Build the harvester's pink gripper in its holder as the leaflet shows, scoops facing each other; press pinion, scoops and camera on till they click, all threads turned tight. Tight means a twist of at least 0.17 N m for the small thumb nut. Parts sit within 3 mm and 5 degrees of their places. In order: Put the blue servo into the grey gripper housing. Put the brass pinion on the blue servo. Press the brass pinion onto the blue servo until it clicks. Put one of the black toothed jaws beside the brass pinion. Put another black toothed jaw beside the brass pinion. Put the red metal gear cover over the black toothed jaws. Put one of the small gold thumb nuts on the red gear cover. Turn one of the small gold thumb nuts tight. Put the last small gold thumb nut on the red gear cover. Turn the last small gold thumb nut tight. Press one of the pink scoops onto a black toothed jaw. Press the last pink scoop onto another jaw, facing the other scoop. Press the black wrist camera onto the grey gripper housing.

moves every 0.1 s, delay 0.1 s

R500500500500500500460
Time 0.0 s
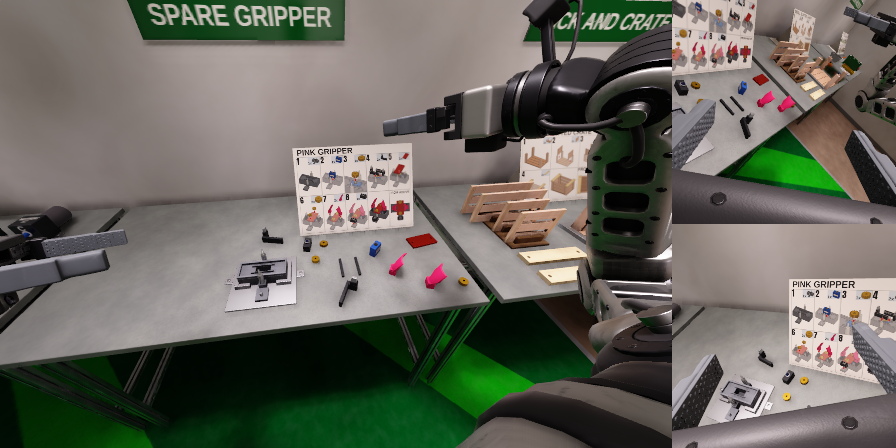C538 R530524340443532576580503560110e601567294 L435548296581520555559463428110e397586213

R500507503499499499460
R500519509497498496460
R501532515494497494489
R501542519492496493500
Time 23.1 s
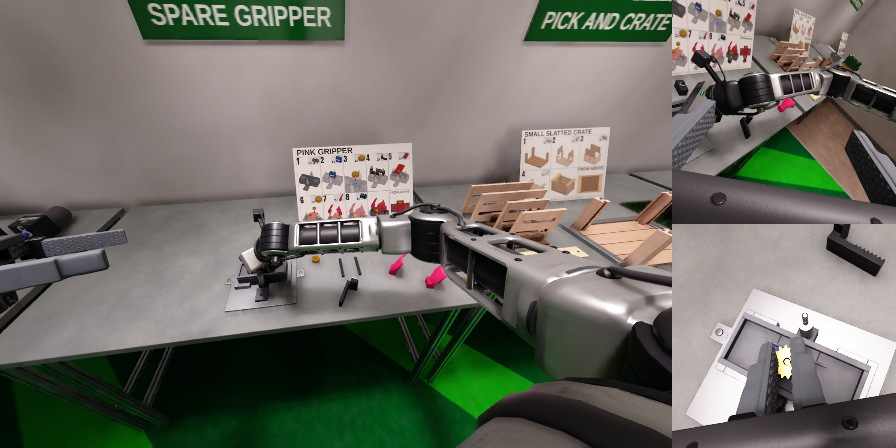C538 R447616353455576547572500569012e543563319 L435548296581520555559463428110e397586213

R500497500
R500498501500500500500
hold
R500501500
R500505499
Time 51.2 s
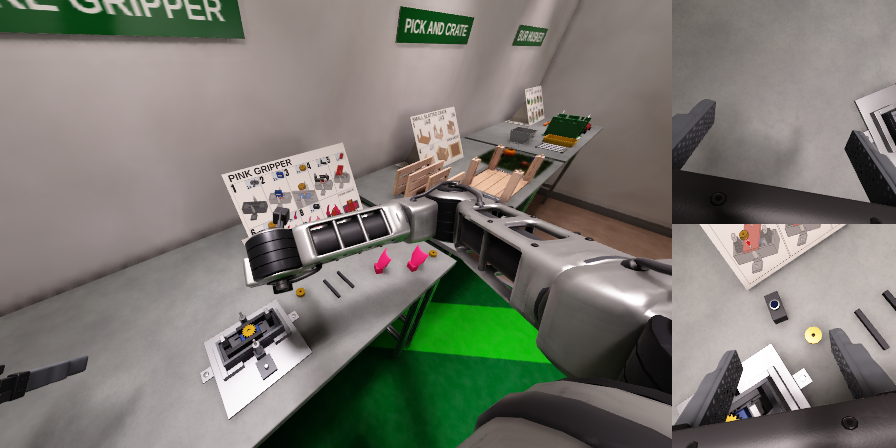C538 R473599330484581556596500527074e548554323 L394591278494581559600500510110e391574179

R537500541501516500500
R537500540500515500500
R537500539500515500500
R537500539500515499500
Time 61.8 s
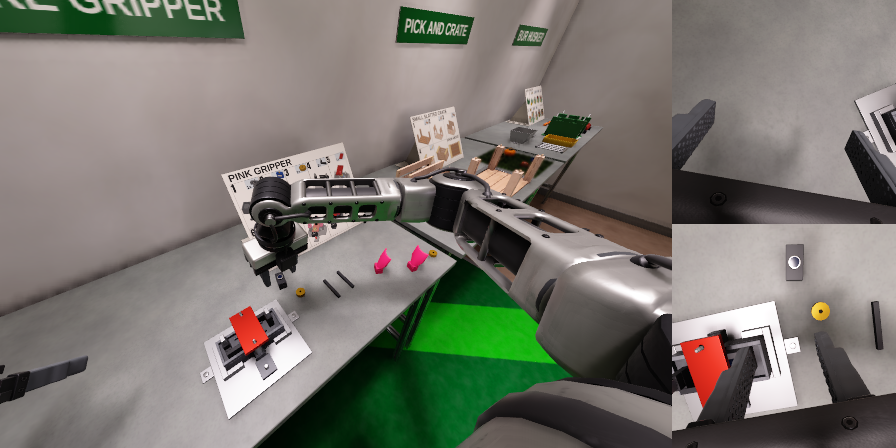C538 R470602329489599512577500564051e548550324 L394591278494581559600500510110e391574179

R513537516492500494500
R508539510495500496500
R504536505
R502529502500500499500
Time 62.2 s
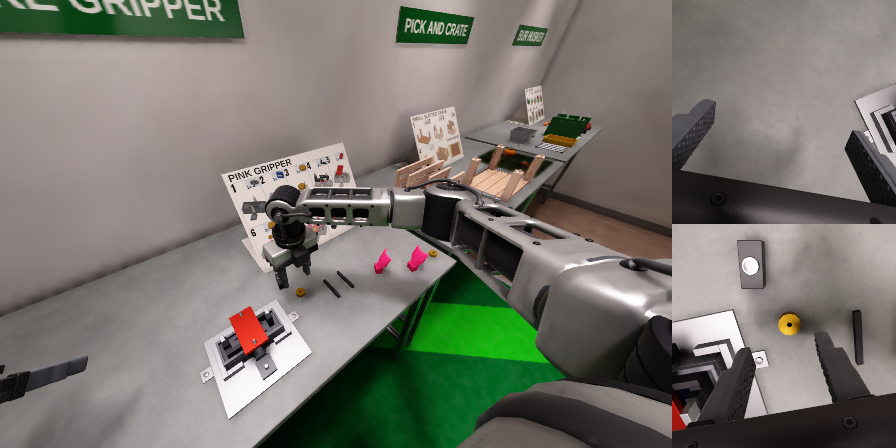C538 R476617337499600500576501565051e547555322 L394591278494581558600500510110e391574179

R501517500
hold
hold
hold
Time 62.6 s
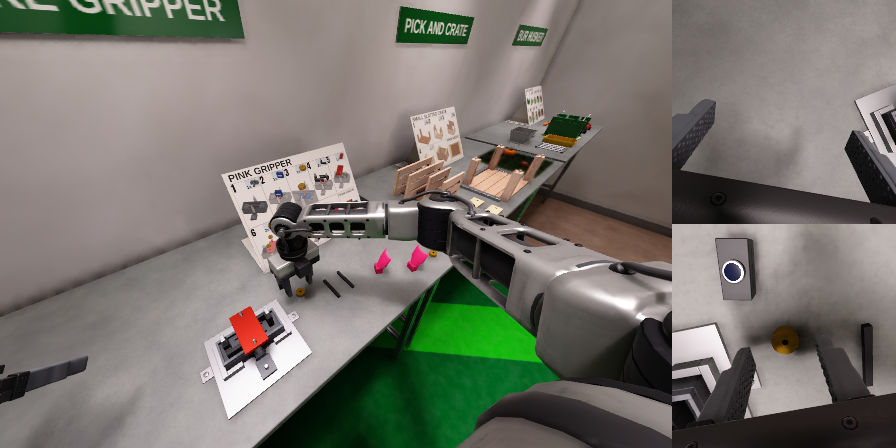C538 R476625337500600500576500565051e546558321 L394591278494581558600500510110e391574179

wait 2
R500502500500497500500
R500505500500494500500
R501509500500491500500
R501512499500490500500
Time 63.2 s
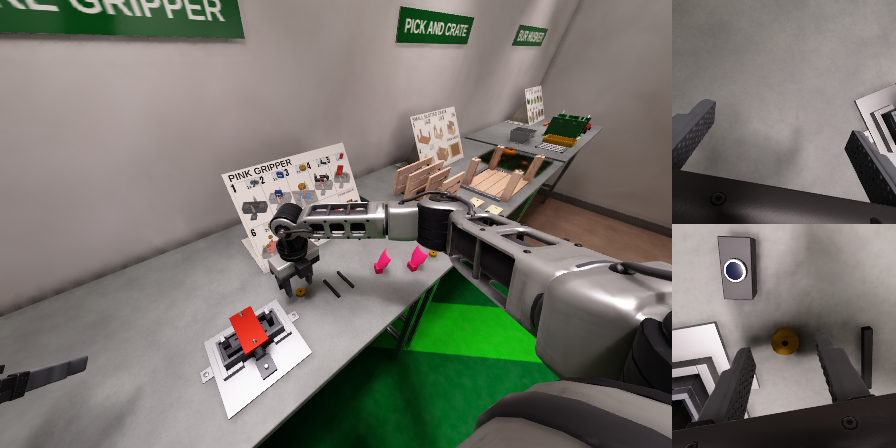C538 R476626337500600500573500568051e546559321 L394591278494581558600500510110e391574179

R501514499500493500500
R501513500
R501508500
hold
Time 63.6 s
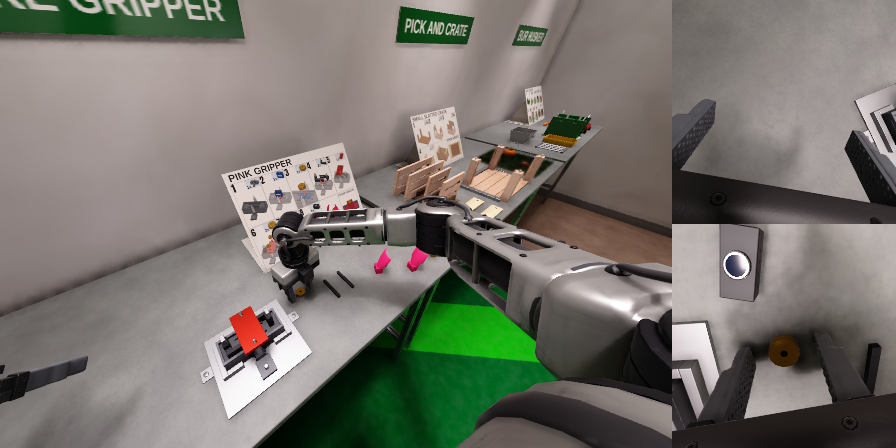C538 R477631337500600500566500575051e545561320 L394591278494581558600500510110e391574179

R500500500
R500500500500500500460
R500500500500500500460
R500500500500500500460
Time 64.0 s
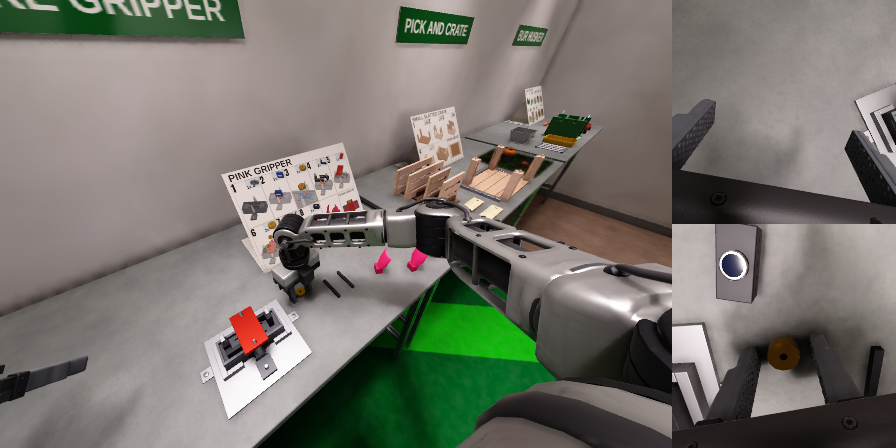C538 R477632337500600500566500575028e545561320 L394591278494581558600500510110e391574179

R500500500500500500490
R500500500500500500490
R500500500500500500490
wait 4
R497487498500499500500
R492475494500497500500
R483468486500494500500
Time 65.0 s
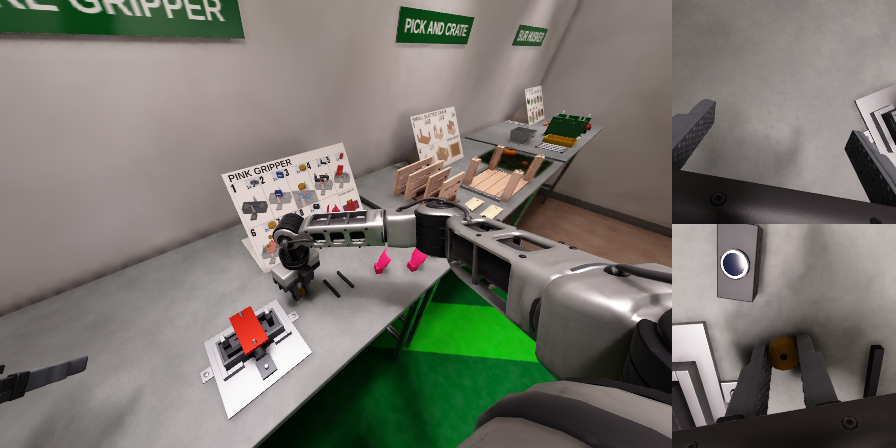C538 R477630336500600500566500575023e545560321 L394591278494581558600500510110e391574179

R476468478500491500500
R472469475500489500500
R470472473500489500500
R469475472500488500500
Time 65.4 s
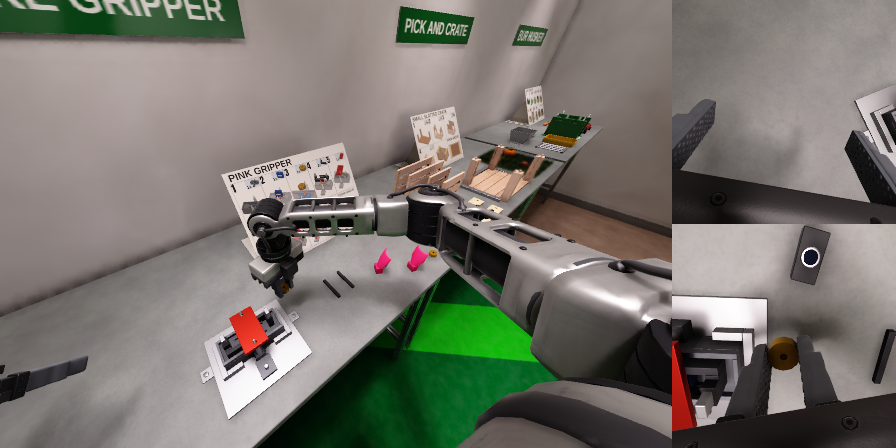C538 R468617329500600500557500582023e539555322 L394591278494581558600500510110e391574179

R468477472500488500500
R468482472499488500500
R471489474499489500500
R481503483500493500500
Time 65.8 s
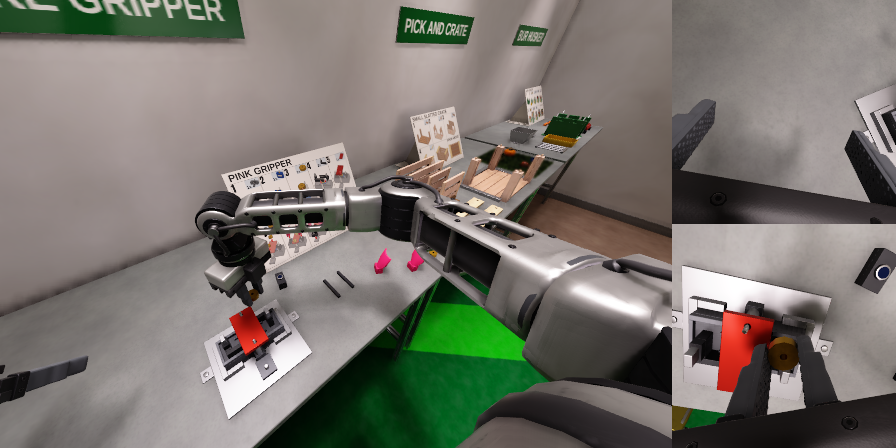C538 R454607317500600500541500591023e526551320 L394591278494581558600500510110e391574179

R492515493
R499514499
hold
hold
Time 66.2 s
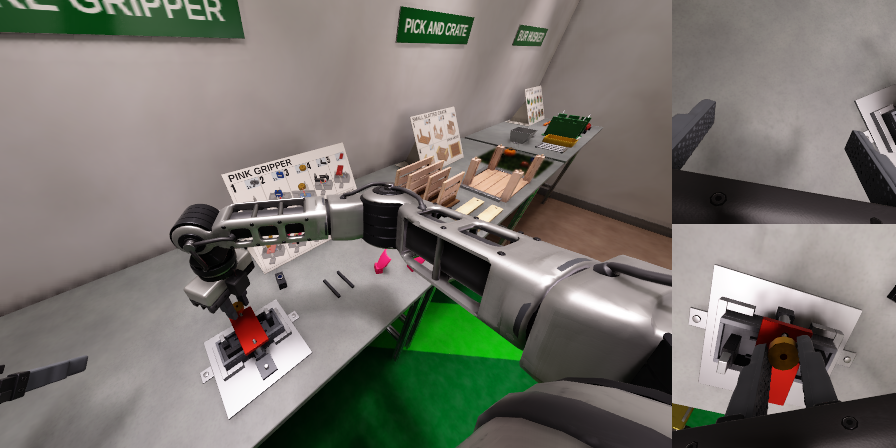C538 R449610312500600500536500593023e521552317 L394591278494581558600500510110e391574179

hold
R500503500
R500505500
R500507499
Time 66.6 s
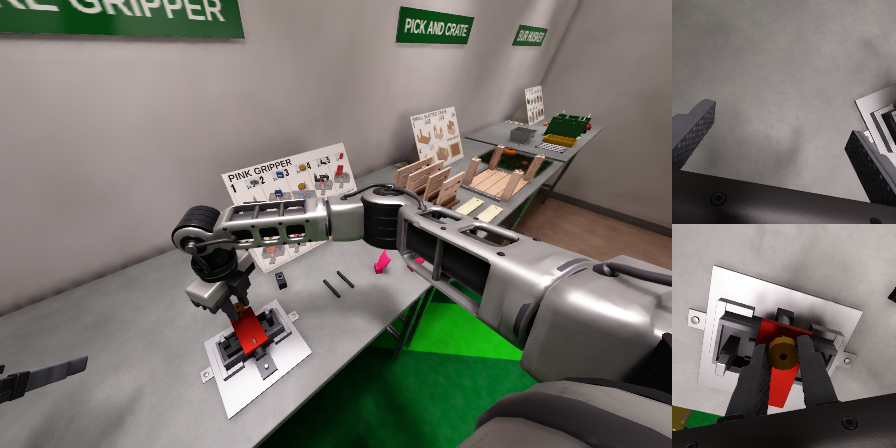C538 R449611312500600500536500593023e521553317 L394591278494581558600500510110e391574179

R499506499
R500504500
hold
R500500500
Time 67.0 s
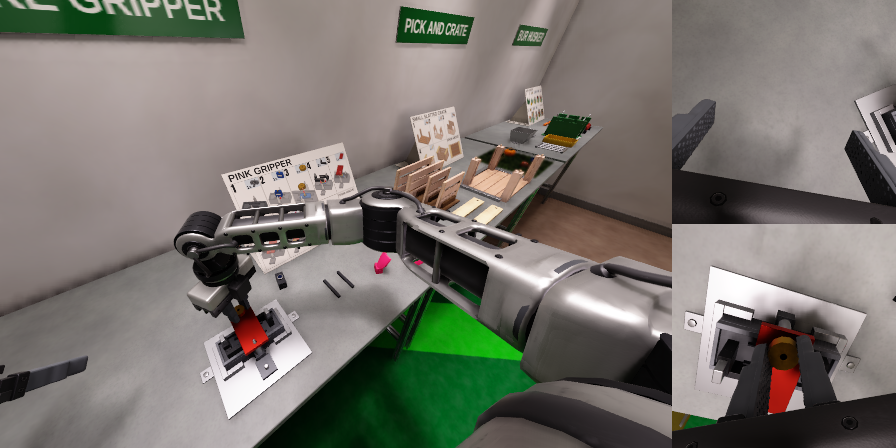C538 R449613312500600500536500593022e521554317 L394591278494581558600500510110e391574179

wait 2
R500503500
R500505500
R500504500
hold
